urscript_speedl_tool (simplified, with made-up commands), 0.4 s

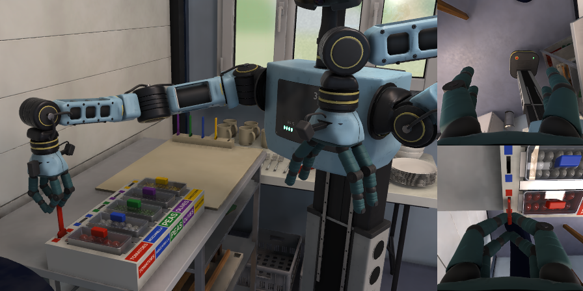R -386 450 900, 2 100 0, 94 -2 -33, 0, tips 18 -8 130, 19 7 131, -19 4 130, -19 -5 130. L 184 281 631, 0 100 0, -66 0 75, 112, tips 19 66 131, 19 -66 131, -19 -66 131, -19 66 131. Base. Camera 619, 0 32 95, 100 -1 0

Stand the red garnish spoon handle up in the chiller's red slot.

right: speedl(in_tool([-0.001, 0.000, 0.020, 0.00, 0.00, 0.00]), a=5)
right: rq_move(255)
right: set_thumb([0.000, 0.000, 0.000])
right: set_index([0.000, 0.000, 0.000])
right: set_middle([0.000, 0.000, 0.000])
right: set_ring([0.000, 0.000, 0.000])
left: speedl(in_tool([0.000, 0.000, 0.000, 0.00, 0.00, 0.00]), a=5)
left: rq_move(0)
left: set_thumb([0.000, 0.000, 0.000])
left: set_index([0.000, 0.000, 0.000])
left: set_middle([0.000, 0.000, 0.000])
left: set_ring([0.000, 0.000, 0.000])
set_base([0.000, 0.000, 0.000])
